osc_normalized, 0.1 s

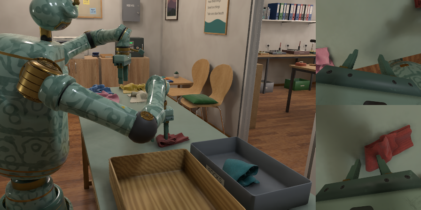R 502 -96 33, 6 2 -100, 100 -1 6, 47. L 420 205 211, 1 0 -100, -50 -87 -1, 60. Base. Camera 162 -1093 469, 30 91 -28, 95 -31 2

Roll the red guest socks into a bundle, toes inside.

[0.000, 0.001, -0.024, 0.000, 0.000, 0.000, 0.15, 0.000, 0.000, 0.000, 0.000, 0.000, 0.000, -0.08, 0.000, 0.000, 0.000]
